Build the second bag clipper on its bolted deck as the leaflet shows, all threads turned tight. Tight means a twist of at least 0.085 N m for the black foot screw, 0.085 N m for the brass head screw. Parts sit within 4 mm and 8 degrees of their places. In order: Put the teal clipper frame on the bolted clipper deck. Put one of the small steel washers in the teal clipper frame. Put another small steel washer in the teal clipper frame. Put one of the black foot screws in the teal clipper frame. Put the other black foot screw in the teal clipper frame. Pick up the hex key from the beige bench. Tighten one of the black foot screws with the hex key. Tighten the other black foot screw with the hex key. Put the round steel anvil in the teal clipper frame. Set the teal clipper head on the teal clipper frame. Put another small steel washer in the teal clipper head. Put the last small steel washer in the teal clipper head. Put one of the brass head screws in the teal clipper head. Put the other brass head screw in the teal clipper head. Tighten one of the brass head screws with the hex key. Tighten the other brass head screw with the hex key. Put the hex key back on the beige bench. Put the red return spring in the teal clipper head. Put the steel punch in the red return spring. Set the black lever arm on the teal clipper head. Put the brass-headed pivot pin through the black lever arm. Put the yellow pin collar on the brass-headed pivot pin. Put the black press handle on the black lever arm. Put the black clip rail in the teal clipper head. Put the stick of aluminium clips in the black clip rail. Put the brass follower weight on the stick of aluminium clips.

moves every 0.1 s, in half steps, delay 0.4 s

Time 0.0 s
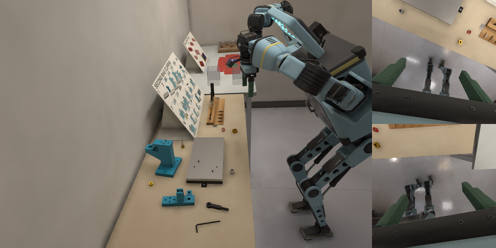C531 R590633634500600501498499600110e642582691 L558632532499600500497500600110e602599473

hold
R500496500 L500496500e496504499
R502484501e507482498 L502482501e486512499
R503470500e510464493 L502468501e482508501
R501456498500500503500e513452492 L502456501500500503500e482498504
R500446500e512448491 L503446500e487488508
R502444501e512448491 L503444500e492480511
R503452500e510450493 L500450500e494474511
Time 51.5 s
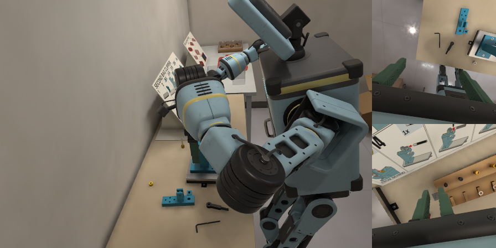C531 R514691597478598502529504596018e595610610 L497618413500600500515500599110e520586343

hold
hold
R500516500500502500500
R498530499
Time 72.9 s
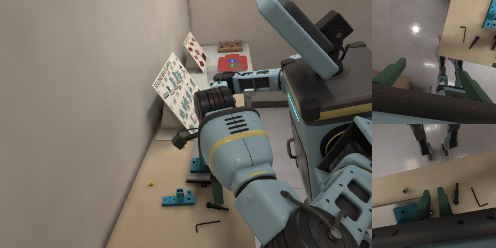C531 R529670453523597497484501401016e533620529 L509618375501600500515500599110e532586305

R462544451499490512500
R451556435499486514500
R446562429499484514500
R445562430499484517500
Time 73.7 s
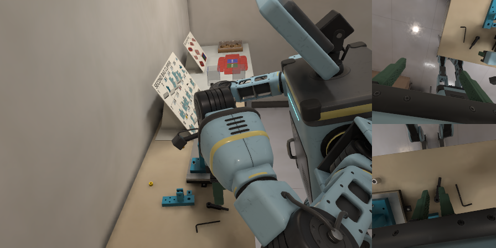C531 R518682439514599499495499400020e528625514 L509618375501600500515500599110e532586305

R479550474
R492542491
R498524499
R500508500
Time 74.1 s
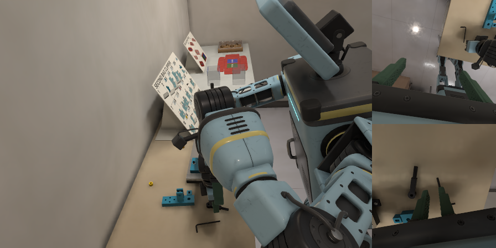C531 R507696425503600500505500400020e526630498 L509618375500600500515500599110e532586305

hold
hold
R499516502
R499532502
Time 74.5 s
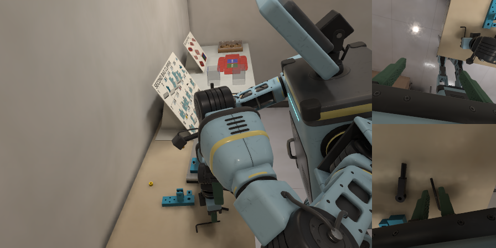C531 R504704421500600500508500400020e527634493 L509618375500600500515500599110e532586305

R499532502
R499522502
R500512500
hold
R498502499499500502480
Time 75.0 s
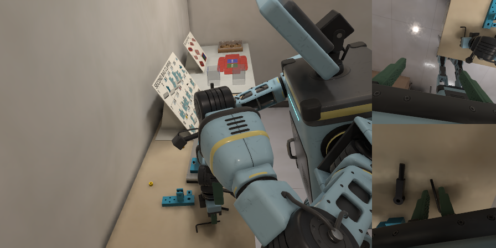C531 R504708422500600500508500400020e527636492 L509618375501600500515500599110e532586305

hold
R500502500
hold
hold
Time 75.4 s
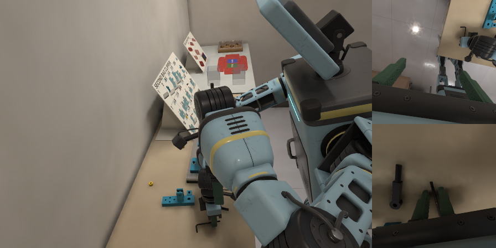C531 R504711422500600500508500400020e528638492 L509618375500600500515500599110e532586305

hold
R501484498 L495504516511500498460
R501466498497498500500 L489510537522500497460
R498444493488484503500 L484516558534498495460
R499430484475468506500 L480520575544498495460
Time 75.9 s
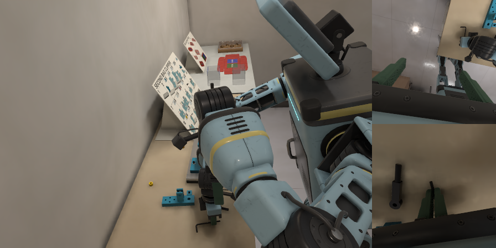C531 R504711422499600500508500400005e528638492 L509618375501600500515500599110e532586305

R500412477459450514500 L479522580546498495460
R501402473449438521500 L481522571544498495462
R499396472447436530500 L490524550527500498500e497522498
R500394470447438537500 L498524526e497508500
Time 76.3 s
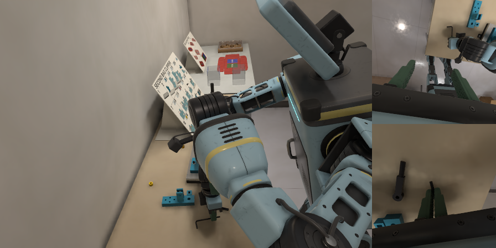C531 R504702420498600493516494402005e527635495 L506621384503598519514481597067e531588305

R500392470446440544500 L502516511503500500500
R500390470447444550500
R502390471450450555500
R502392474452456559500e520506540
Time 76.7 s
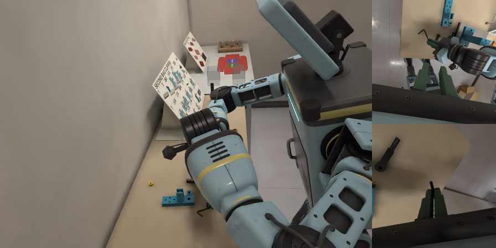C531 R504681414492589456560469426005e528630511 L503626397505591542513458590022e529595305

R500408480459466554500e517506531
R501432486469478541500
R500464493483490522500
R500488497494496508500
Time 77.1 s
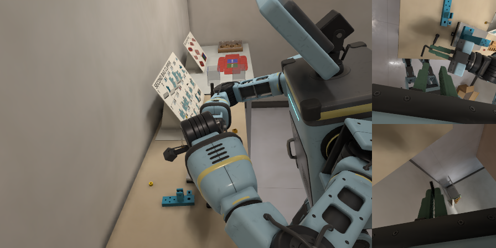C531 R505656408487562422593480468005e533630523 L503627398505590543513457589022e529595305

hold
hold
hold
R500502500
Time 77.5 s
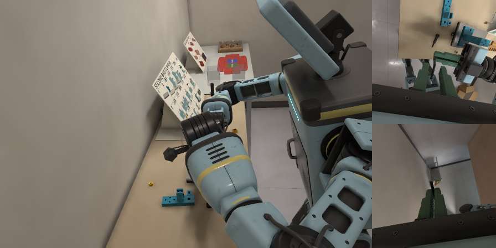C531 R505644406485542410599500484005e536632528 L503627398505590543513457589022e529595305

hold
R500504500
hold
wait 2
L501510506499500502500
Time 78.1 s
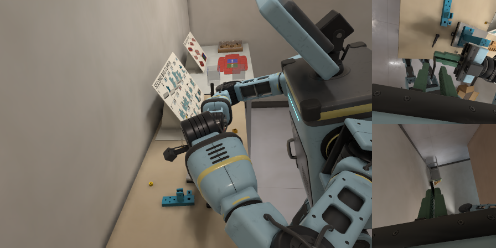C531 R505644406486542410599500484005e536632528 L503627398505590543513457589022e529595305

L502522511499500504500
L500530513499500504500
L500530513
L502526511
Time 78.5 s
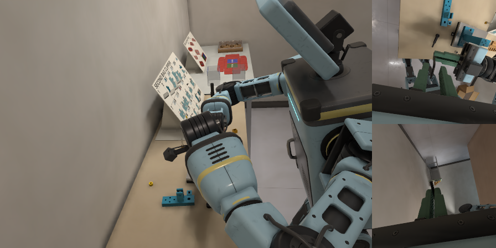C531 R505645406486542410599500484005e536632528 L503627398505590543513457589022e529595305

L501518508
L502510504
hold
hold
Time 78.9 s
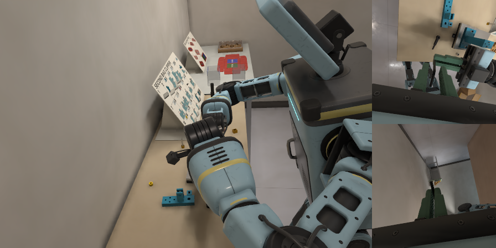C531 R505645406486542410599500484005e536632528 L503633400503591542514458590022e528597306

L500500500500500500478
hold
hold
hold
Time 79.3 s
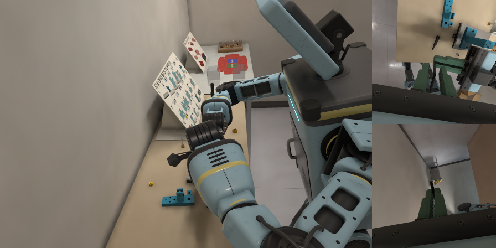C531 R505645406486542410599500484005e536632528 L503635401503591542514458590022e527598307

hold
hold
R500500500500500500516
hold
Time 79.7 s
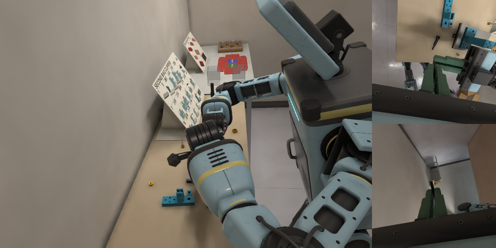C531 R505645406486542410599500484005e536632528 L503635401503590542514458589005e527598307

hold
hold
hold
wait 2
R500498500
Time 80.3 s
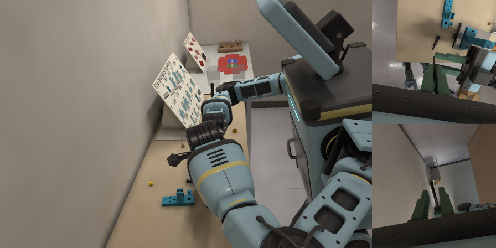C531 R505645406486542410599500484021e536632528 L503635401503591542514458590005e527598307

hold
R500498500
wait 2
R502496511
R503490520
R505488524
R504490521
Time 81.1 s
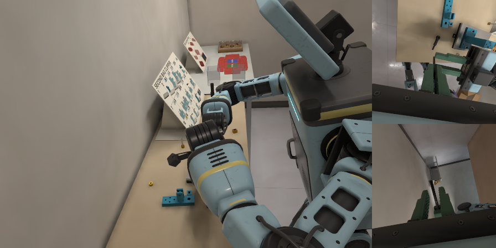C531 R505644406486542410599500484021e536632528 L503635401503591542514458590005e527598307

R502494514
hold
hold
hold
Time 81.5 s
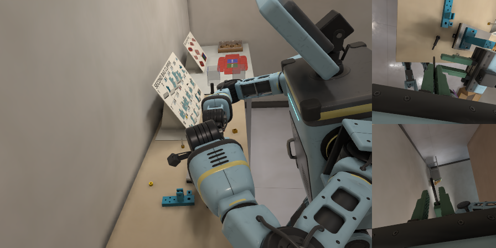C531 R506643410486542410599500484021e537631531 L503635401503591542514458590005e527598307

B500498500
B501495500
B503490500
B504484500
B504479500
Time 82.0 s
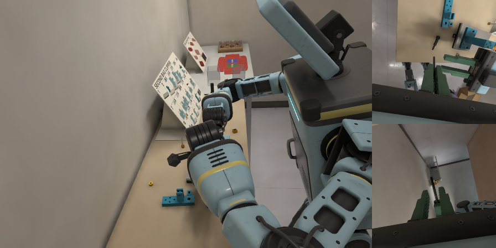C531 R506642411486542410599500484021e538630532 L503635401503591542514458590005e527598307

B505475499
B506472499
R500500500 B507468500
B508466500
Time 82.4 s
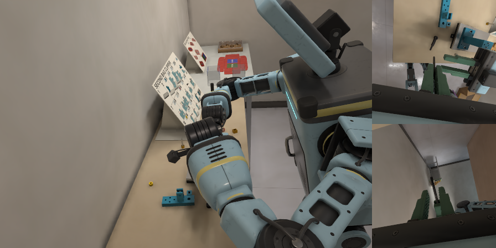C531 R505642416486542410599500484021e537630536 L503635406503591542514458589005e527598311

B508464500
B508464499
B508463500
B507464500
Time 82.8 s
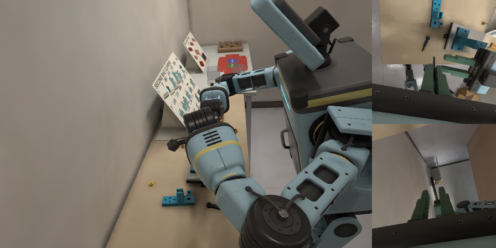C531 R505642427486542410599500484021e537630548 L502635417503591542514458590005e526598323

B507466500
B507469499
B506471499
L498500499 B505475500
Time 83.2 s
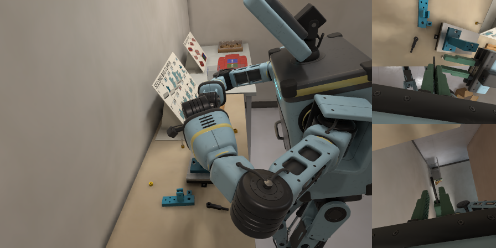C531 R503642445486542410599500484021e536630565 L501635436503591542514458590005e524598339

B505479500
B504484500
B502489500
hold
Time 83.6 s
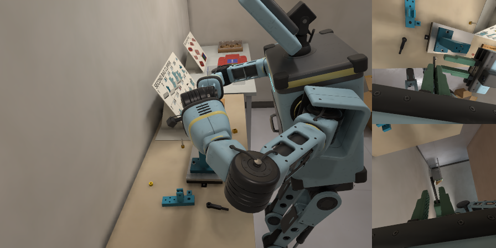C531 R503642458485542410599500484021e535630579 L500635448503591542514458590005e524598353

hold
hold
hold
hold
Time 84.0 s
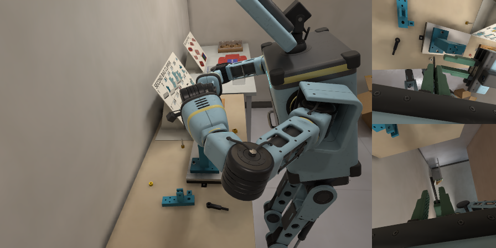C531 R502642466485542410599500484021e535630586 L500635457503591542514458590005e523598361

hold
hold
hold
R505504524507500498500 L504510511494476491500
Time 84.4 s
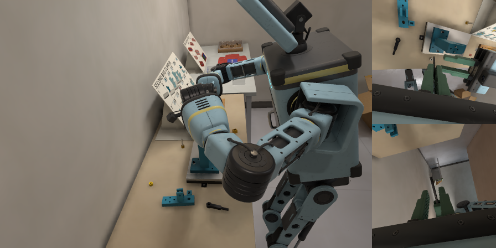C531 R502642465485542410599500484021e535630586 L500635456503591542514458589005e523598361

R508510552515500497500 L509520522490448480500
R511514581522500497500 L514526531488428473500
R515516599528500496500 L516530535485418471500
R517516606532500494500 L515532536485412471500e468480546
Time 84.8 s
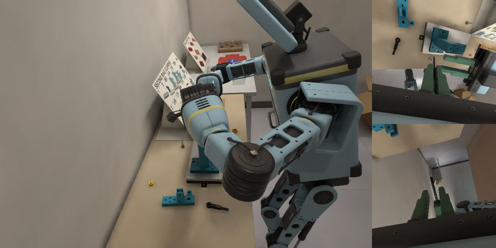C531 R503642466486542411599500484021e535630586 L500635456503591542512458590005e523598361

R518518609532498494500 L515530536485410474500
R516520611532498494500e547460554 L516530535485408476500
R519518610532500494500 L518532536487406478500
R519518610532500494500 L518532536489406479500
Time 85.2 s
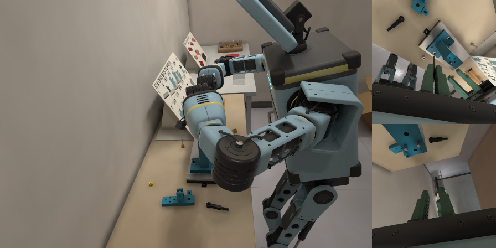C531 R505645484486558420599500483021e541625597 L503641463502594534455470584005e518597368

R518518609533498493500 L516532535487406480500
R516518611535498494500 L516530535488406483500e474488563
R517518613534500495500 L515530536488406486500e478486566
R518516612532500494500 L515530536488406489500e479492567
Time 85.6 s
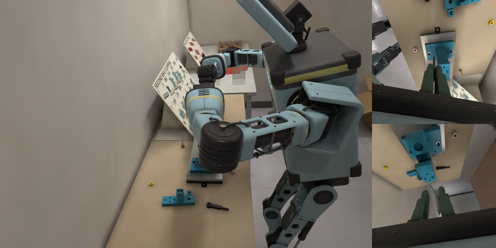C531 R509649508489575435599501483021e551617609 L506648471499597526408489537005e511593379

R518514612533500493500 L516530535490404490500e482496569
R517516613533500493500 L516532535490404493500
R517516616535500494500 L516532535491402496500
R518516619535500494500 L516534535491404498500
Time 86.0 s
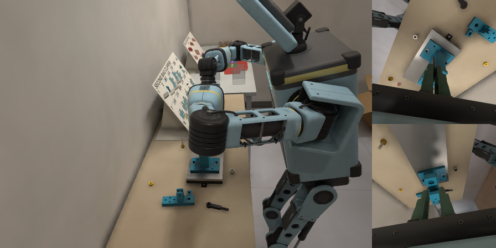C531 R512653531492589455599501484021e562612616 L510655479497599516405503469005e505591392

R518514619535500494500 L514540528493412500500
R516512608531500496500e539488512 L510546520496434499500
R513508585525500497500 L506550512497466500500
R508506556517500498500 L502552507
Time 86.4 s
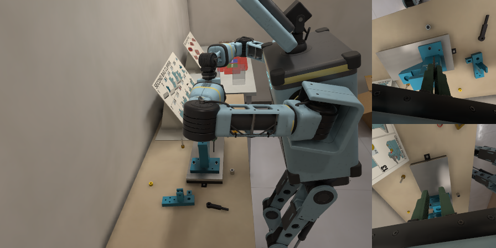C531 R516655553495597474599500484021e572609621 L513661486495600508441504419005e502591407

R503504525 L502546504
R501502506504500498500 L500532500
L500514500
Le500494500
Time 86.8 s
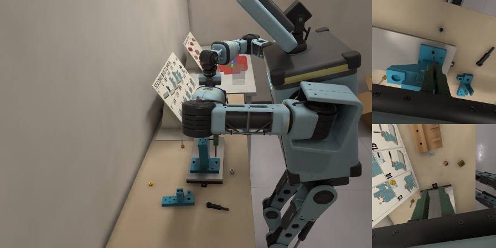C531 R519658576499600497599501484021e580607624 L515672491494600501486500401005e500596418

hold
hold
L500500500501500498500
L500500500
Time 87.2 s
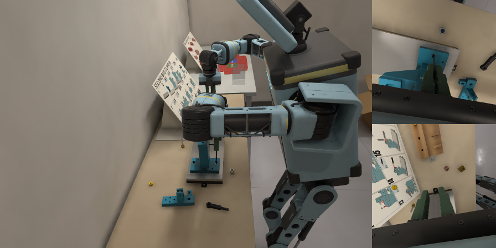C531 R519658578500600500599500484021e581607624 L515678491494600502486501401005e500600420

L500504500
L500508500
L500508500
L500506500
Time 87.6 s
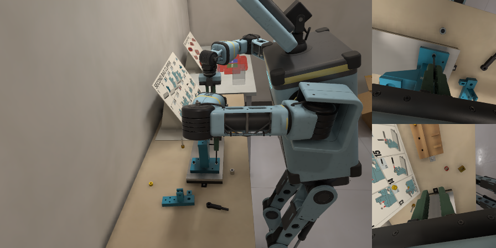C531 R520658578500600500599500484021e581607624 L515678491495600502486501401005e500599420

L500504500
L500502500
hold
hold
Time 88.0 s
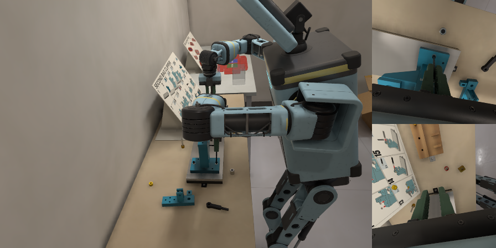C531 R520658578500600500599500484021e581607624 L515680491495600502486501401005e500600420

L500502500500544500500
L500502500497590500500
L500502500496606502500e502488504
L500502500496606502500
L499502502494608501500
L499502502494606501500
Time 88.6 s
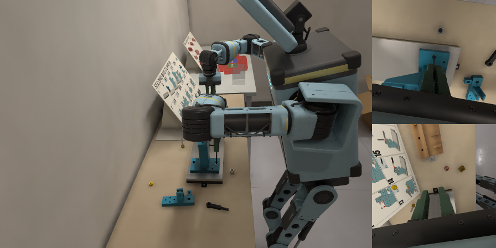C531 R520658578500600500599500484021e581607624 L515680491495600503465501406005e500600420

L500502500497606500500e500490503
L500502500497608500500
L500502500496606502500
L500502500494606501500
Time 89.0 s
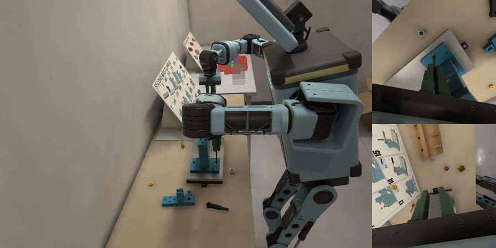C531 R520658578500600500599500484021e581607624 L515680491495600502408496460005e500598420

L500502500494606501500e501492506
L500502500494608501500
L500502500494606501500
L500502500496606499500e502492504
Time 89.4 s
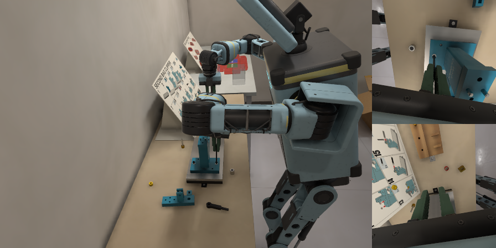C531 R520658578500600500599500484021e581607624 L515680491494600503407494537005e500597421

L500502500496606499500
L500502500496606502500
L502502501496608502500
L500502500494608501500e502494504
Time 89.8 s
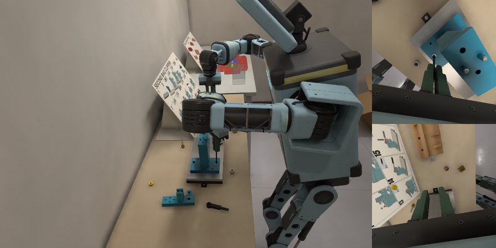C531 R520658578500600500599500484021e581607624 L515680491494600502462496593005e500595422

L500502500494606501500
L500502500494606501500
L500502500494606501500e499494504
L500502500496604502500
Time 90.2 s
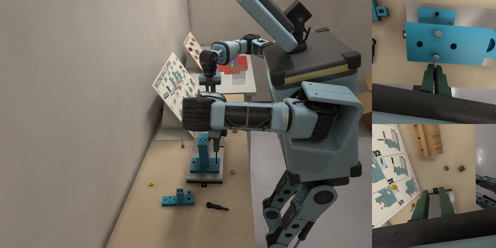C531 R520658578500600500599500484021e581607624 L515680491494600503540500592005e500594422

L500502500496590502500
L500502500497568500500
L500496500497538500500
L500488500500506500500
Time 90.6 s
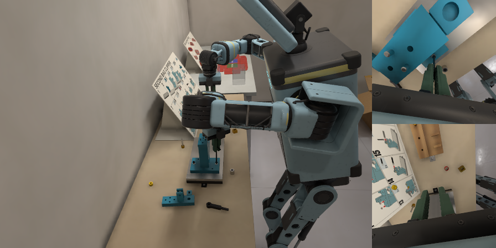C531 R520658578500600500599500484021e581607624 L515680491495600502589504545005e501593423

L500488500503460500500e503488500
L500494500504418498500e503492500
L500500500504400498500
L500500500504398498500
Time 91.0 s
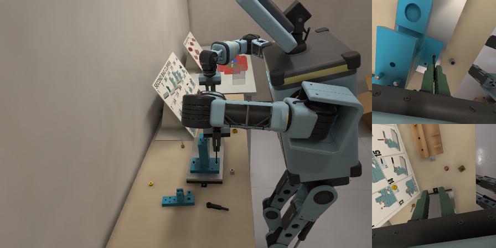C531 R519658578500600500599500484021e581607624 L515680491494600502600506496005e500592423

L500502500506396499500
L500500500506396499500
L502500501504396498500e499500502
L500500500504396498500
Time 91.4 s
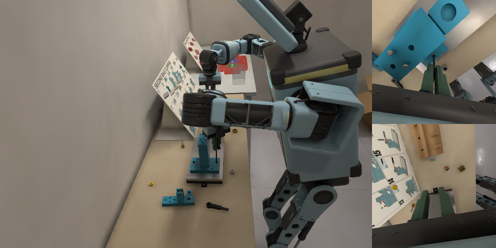C531 R520658578499600500599501484021e581607624 L515678491495600503590504544005e501591422

L500500500506396499500
L500500500506396499500
L500500500504396498500
L500500500504396498500e502500501
